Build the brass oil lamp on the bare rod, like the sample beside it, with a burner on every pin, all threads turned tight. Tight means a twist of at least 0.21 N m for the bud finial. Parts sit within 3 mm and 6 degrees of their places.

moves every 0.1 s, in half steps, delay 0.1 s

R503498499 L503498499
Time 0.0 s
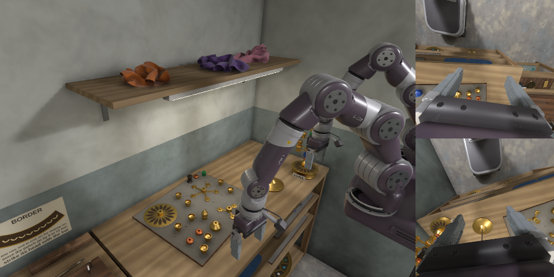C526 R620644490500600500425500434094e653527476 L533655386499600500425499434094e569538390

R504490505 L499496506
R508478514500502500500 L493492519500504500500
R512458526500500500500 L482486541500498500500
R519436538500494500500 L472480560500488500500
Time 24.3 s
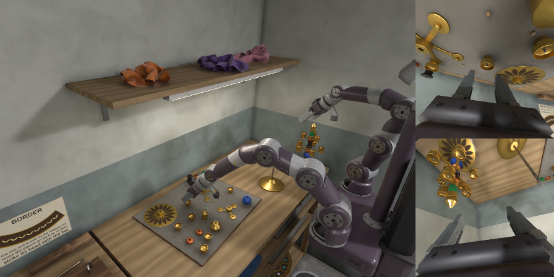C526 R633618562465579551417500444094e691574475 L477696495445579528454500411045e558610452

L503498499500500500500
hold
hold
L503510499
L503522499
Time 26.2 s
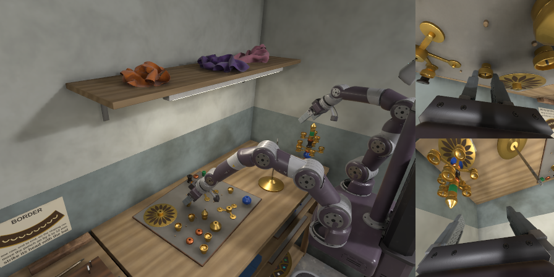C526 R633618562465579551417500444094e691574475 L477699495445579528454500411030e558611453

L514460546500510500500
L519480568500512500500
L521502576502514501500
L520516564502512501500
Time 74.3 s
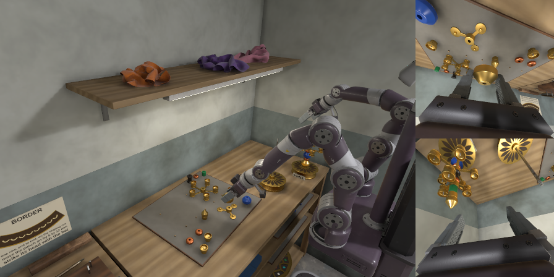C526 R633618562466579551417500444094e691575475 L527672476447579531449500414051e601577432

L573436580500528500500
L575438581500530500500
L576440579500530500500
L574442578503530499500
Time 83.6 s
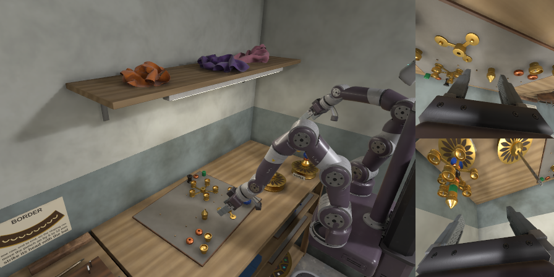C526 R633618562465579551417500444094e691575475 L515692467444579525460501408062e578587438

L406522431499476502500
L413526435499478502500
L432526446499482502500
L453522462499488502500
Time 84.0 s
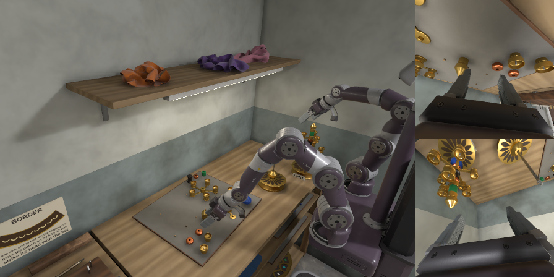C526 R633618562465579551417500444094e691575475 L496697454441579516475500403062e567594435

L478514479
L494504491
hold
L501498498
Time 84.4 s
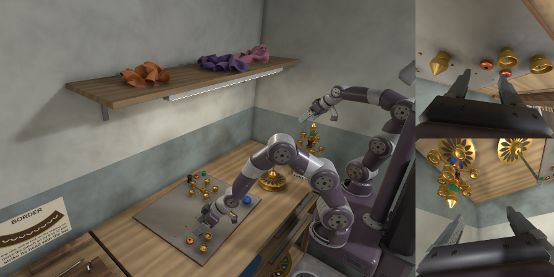C526 R633618562465579551417500444094e691575475 L492699450440579513478500402062e564596434

L501500498500498500483
L501508498
L502520501
L502524501
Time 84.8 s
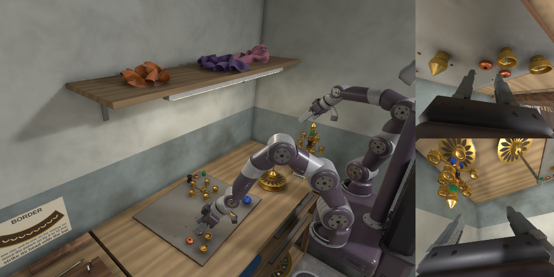C526 R633618562465579551417500444094e691575475 L492701450440579513479500402045e563598434

L503522499
L501512498
hold
hold
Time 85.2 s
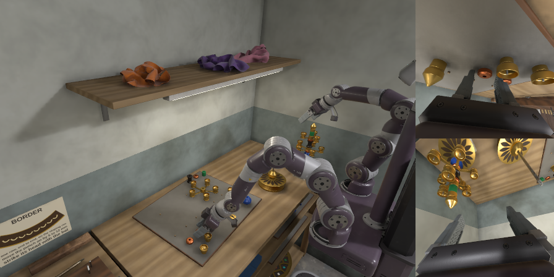C526 R633618562465579551417500444094e691575475 L492705450440579513479500402045e561600435

hold
hold
L502498501
L503498502
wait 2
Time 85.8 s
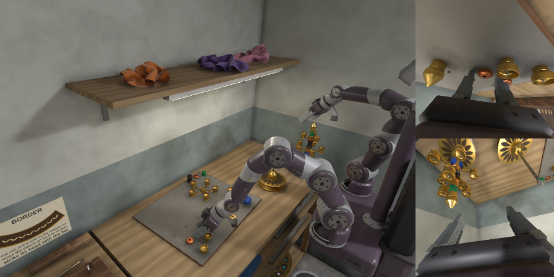C526 R633618562465579551417500444094e691575475 L492705450440579513479500402045e561600435

hold
L503498499500500500460
L503498499500500500460
L501498498500500500460
L500498500500500500490
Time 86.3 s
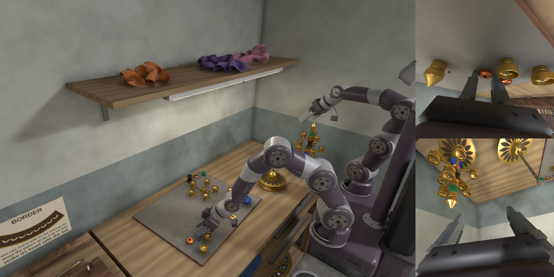C526 R633618562465579551417500444094e691575475 L492705450440579513479500402031e561600435

L500490500500500500490
L502472501500502500490
L505450503
L511436509502502501500
L522428521502506501500
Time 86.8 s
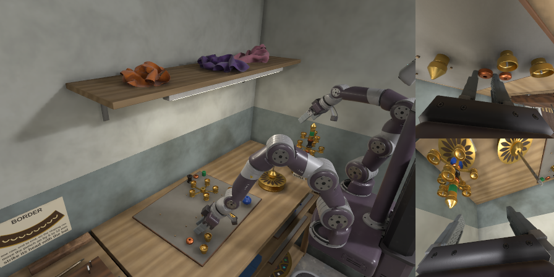C526 R633618562465579551417500444094e691575475 L493698450440579513478500402031e566594434

L541426540500512500500
L559426557500516500500
L569430568500520500500
L573434573500522500500
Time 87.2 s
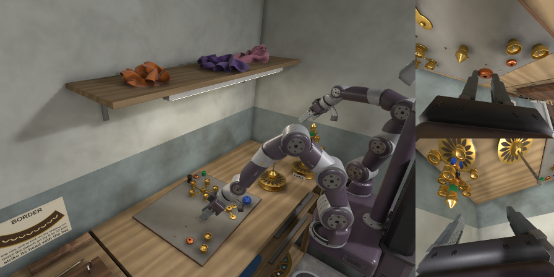C526 R633618562466579551417500444094e691575475 L502683459441579519470500405031e580584435

L576440575500524500500
L577444578501524498500
L578446579501526498500
L581446582501528498500
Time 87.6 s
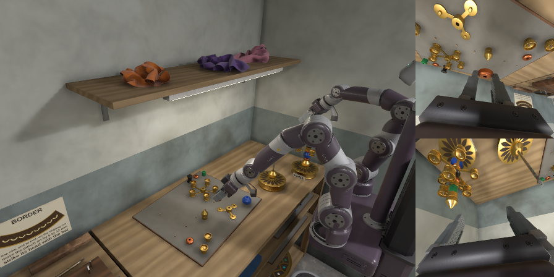C526 R633618562466579551417500444094e691575475 L517671473445579528455500411031e595578434

L584448582501530498500
L582448581501530498500
L584448582500530500500
L584450582500530500500
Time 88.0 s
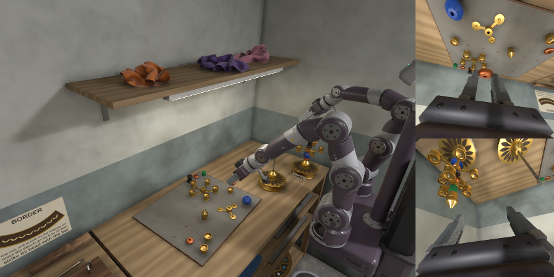C526 R633618562465579551417500444094e691575475 L533660488451579538438500422031e606575431

L584452582501532498500
L584452582501532498500
L583454579501532498500
L583454579501532498500
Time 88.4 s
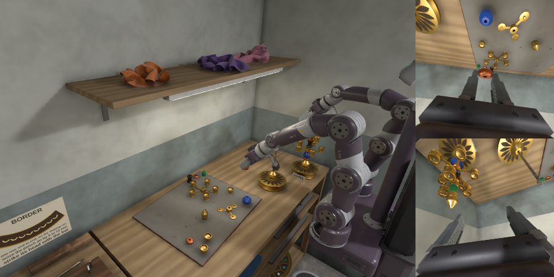C526 R633618562465579551417500444094e691575475 L550651504460579547423499436031e611573430

L583456579501530498500
L583456579501530498500
L585456580501530498500
L585458580503530499500
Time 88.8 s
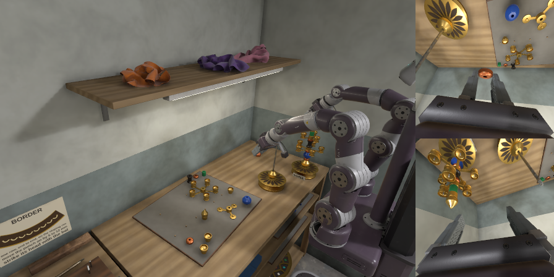C526 R633618562465579551417500444094e691575475 L566642520471579554411499454031e612573432

L585460580503530499500
L584462577501528498500
L581466575501526498500
L573474568501522498500
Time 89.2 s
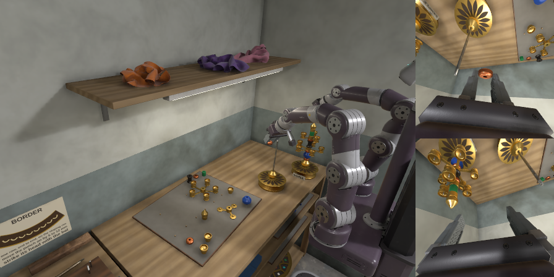C526 R633618562465579551417500444094e691575475 L583634536482579558404499471031e612574439

L556482551501516498500
L537490532503510499500
L517496515
hold
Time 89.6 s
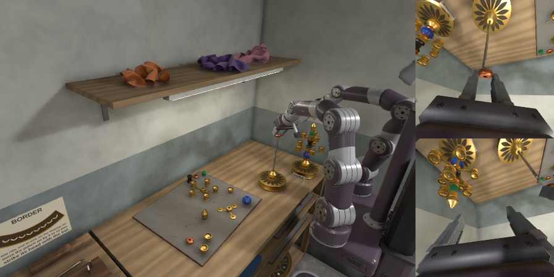C526 R633618562465579551417500444094e691575475 L594631545488579560402500481031e612575444

L500500500500502500500
hold
hold
hold
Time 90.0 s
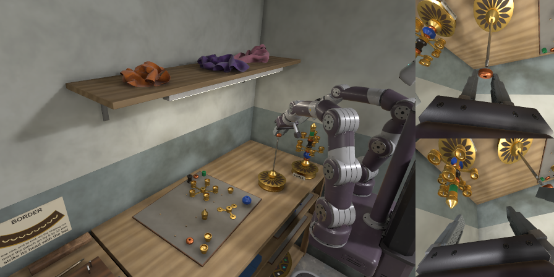C526 R633618562465579551417500444094e691575475 L594631546489579561402500482031e612575444

L499504497
L499508497
L499508497
L501508498
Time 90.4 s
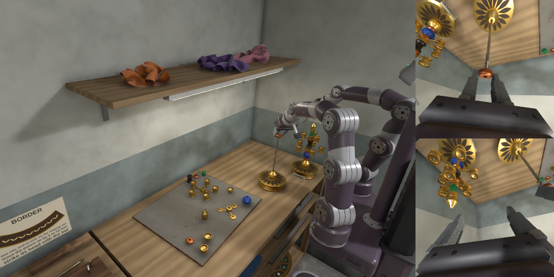C526 R633618562465579551417500444094e691575475 L594632545489579561402500482031e612575444

L501508498
L499508497
L499508497
L501510498
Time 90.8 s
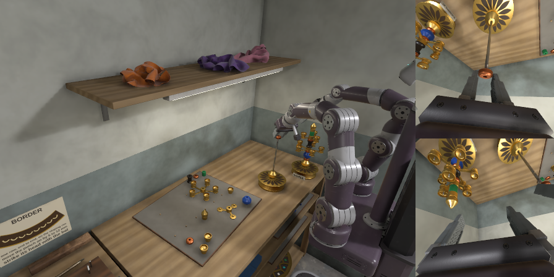C526 R633618562465579551417500444094e691575475 L594634545489579561402500482031e612575444

L501510498
L499508497
L499508497
L501508498
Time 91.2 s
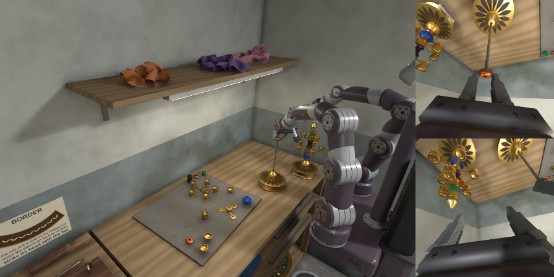C526 R633618562465579551417500444094e691575475 L594637545489579561402500482031e612575445

L500508500
L498508499
L499510497
L499510497
